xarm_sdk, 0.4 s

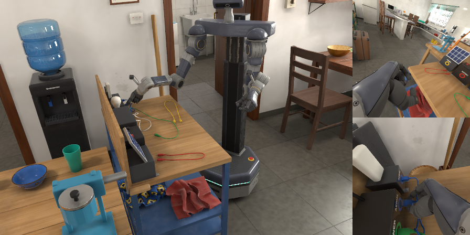R 562 -469 60, 57 -42 -70, -75 -61 -24, 1, tips 11 36 124, 19 59 127, 7 45 63, -10 42 56, -22 42 51. L 450 270 151, 58 -58 -57, -71 -70 0, 12, tips 17 -28 107, 18 -67 107, 6 -43 74, -10 -40 66, -22 -40 59. Base. Camera 1712 815 815, -70 -54 -46, -58 81 -6
right.set_servo_cartesian([561.6, -469.2, 60.3, -160.9, -41.9, -63.7])
right.set_gripper_position(13)
right.move_thumb(11.0, 35.7, 124.3)
right.move_index(19.1, 59.3, 126.7)
right.move_middle(6.7, 45.0, 63.1)
right.move_ring(-10.5, 42.4, 56.0)
right.move_little(-22.0, 41.8, 51.1)
left.set_servo_cartesian([450.1, 269.6, 151.4, 179.6, -55.2, -45.0])
left.set_gripper_position(109)
left.move_thumb(17.5, -27.6, 106.6)
left.move_index(17.6, -66.5, 107.5)
left.move_middle(6.4, -43.3, 74.1)
left.move_ring(-9.9, -40.2, 66.1)
left.move_little(-21.7, -39.5, 59.2)
base.move(0.0, 0.0, 0.0)

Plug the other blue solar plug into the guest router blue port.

right.set_servo_cartesian([561.9, -470.7, 56.1, -160.9, -41.9, -63.7])
right.set_gripper_position(0)
right.move_thumb(18.0, 55.6, 117.3)
right.move_index(19.2, 37.3, 117.8)
right.move_middle(6.8, 44.5, 63.3)
right.move_ring(-10.7, 42.6, 55.6)
right.move_little(-21.4, 41.3, 51.1)
left.set_servo_cartesian([450.1, 269.7, 151.3, 179.7, -55.1, -45.0])
left.set_gripper_position(114)
left.move_thumb(17.4, -27.7, 106.6)
left.move_index(17.2, -67.0, 107.0)
left.move_middle(6.4, -43.4, 74.2)
left.move_little(-21.3, -39.6, 58.5)
base.move(0.2, 0.0, 0.0)
